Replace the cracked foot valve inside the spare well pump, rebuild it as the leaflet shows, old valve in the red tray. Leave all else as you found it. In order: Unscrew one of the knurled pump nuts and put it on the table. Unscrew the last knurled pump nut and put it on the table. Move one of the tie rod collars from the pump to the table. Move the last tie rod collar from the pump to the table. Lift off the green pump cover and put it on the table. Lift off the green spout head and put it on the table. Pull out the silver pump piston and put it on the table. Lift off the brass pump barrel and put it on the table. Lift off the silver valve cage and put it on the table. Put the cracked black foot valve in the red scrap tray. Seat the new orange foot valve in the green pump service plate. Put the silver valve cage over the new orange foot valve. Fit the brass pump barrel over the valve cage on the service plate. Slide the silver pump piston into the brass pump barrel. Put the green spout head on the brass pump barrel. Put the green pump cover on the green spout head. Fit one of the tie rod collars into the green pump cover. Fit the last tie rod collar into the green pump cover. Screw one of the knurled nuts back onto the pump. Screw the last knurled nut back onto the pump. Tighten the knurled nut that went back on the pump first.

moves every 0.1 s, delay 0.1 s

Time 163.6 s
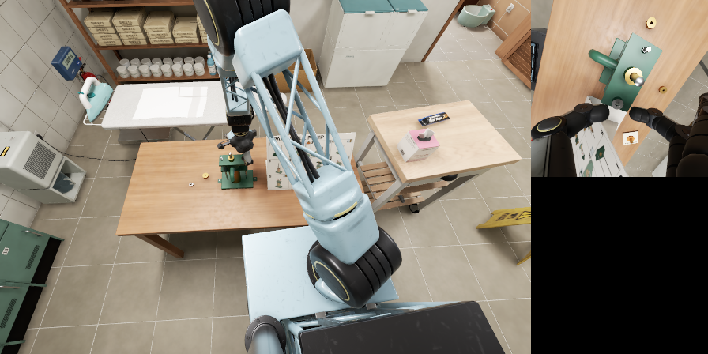C561 R474715396496600507457492590030t500472658i530625657m500525660r470623659e490542343

R500501500
hold
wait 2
R500507500
R500514500t500502500m500499500r500502498
R500513500t500505500m500495500
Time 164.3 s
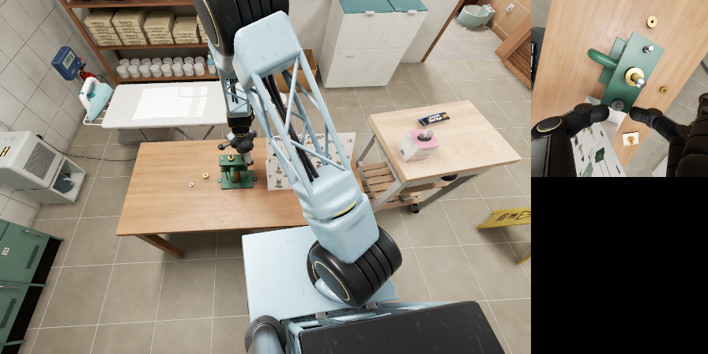C561 R473717397496600507457492590029t500472658i530625657m500525660r470623659e489544346

R501507500
Rt500504500m500495500
Rt500503500m500495500
Rt500503500m500495500
Rt500503499m500495500
